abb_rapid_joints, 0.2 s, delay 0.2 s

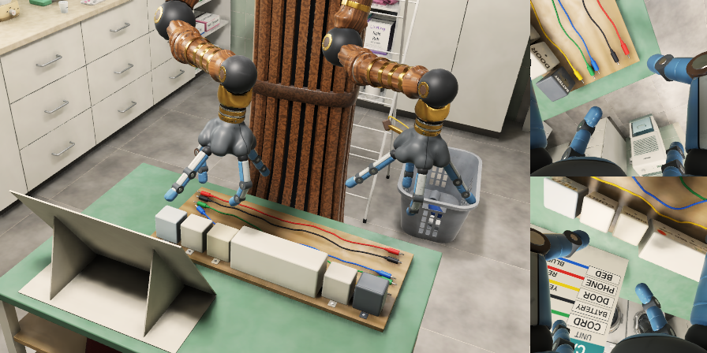R joints 19 29 -64 85 17 -95 -14, 664 -28 1067, 14 -9 -99, 52 85 0, 95, tips 0 -64 179, 144 0 159, 0 51 179, -144 0 159. L joints -50 18 86 103 -17 -104 -30, 532 405 1064, 1 -3 -100, -99 -17 0, 93, tips 0 63 179, 144 0 159, 0 -50 179, -142 0 161. Torso joints 735. Camera 1743 361 1854, -81 -21 -55, -28 96 5
T_ROB_R: MoveAbsJ [19.4,29.2,-64.0,84.6,16.6,-95.1,-14.4], vmax, fine, tool0;
T_ROB_R: g_MoveTo 94.9;
T_ROB_R: Set_thumb [0.0,-63.8,179.3];
T_ROB_R: Set_index [144.1,0.0,159.4];
T_ROB_R: Set_middle [0.0,50.7,179.3];
T_ROB_R: Set_ring [-144.1,0.0,159.4];
T_ROB_L: MoveAbsJ [-50.2,18.4,86.2,103.1,-17.2,-104.3,-30.1], vmax, fine, tool0;
T_ROB_L: g_MoveTo 93.4;
T_ROB_L: Set_thumb [0.0,63.0,179.3];
T_ROB_L: Set_index [144.5,0.0,159.0];
T_ROB_L: Set_middle [0.0,-50.0,179.2];
T_ROB_L: Set_ring [-141.7,0.0,161.4];
Set_torso [734.6];

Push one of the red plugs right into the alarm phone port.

T_ROB_R: MoveAbsJ [15.3,28.5,-63.0,80.4,13.0,-92.6,-5.6], vmax, fine, tool0;
T_ROB_R: g_MoveTo 55.7;
T_ROB_R: Set_thumb [0.0,-42.9,178.3];
T_ROB_R: Set_index [146.3,0.0,157.9];
T_ROB_R: Set_middle [0.0,29.1,178.5];
T_ROB_R: Set_ring [-146.3,0.0,157.9];
T_ROB_L: MoveAbsJ [-59.3,10.3,90.5,96.5,-8.3,-98.0,-38.8], vmax, fine, tool0;
T_ROB_L: g_MoveTo 54.9;
T_ROB_L: Set_thumb [0.0,42.3,179.3];
T_ROB_L: Set_index [146.4,0.0,157.6];
T_ROB_L: Set_middle [0.0,-29.2,179.3];
T_ROB_L: Set_ring [-145.8,0.0,157.5];
